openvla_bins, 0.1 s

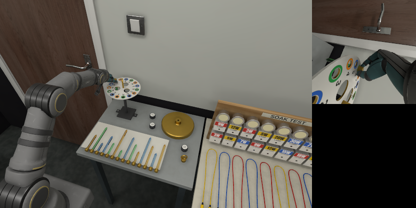R -226 -131 1055, 57 21 79, -57 -58 57, 3, tips 13 28 104, 13 52 105, 4 34 54. Base. Camera 847, 1 -72 -69

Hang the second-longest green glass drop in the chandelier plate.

128 128 128 128 128 128 12 128 128 128 128 129 128 128 128 128 128 128 128
